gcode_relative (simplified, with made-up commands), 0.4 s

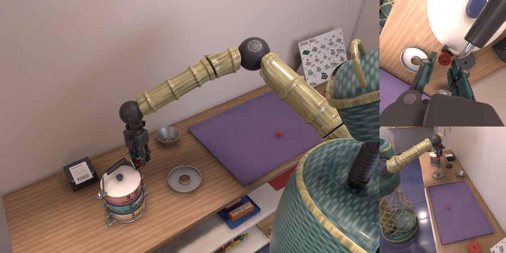R 740 197 210, -1 0 -100, 94 33 -1, 37. Base. Camera -46 583 1087, 59 -49 -65, -65 -76 -3

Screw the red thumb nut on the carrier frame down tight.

G91 G1 X7.9 Y7.3 Z0.0 A0.4 B0.0 C36.1 S0.2
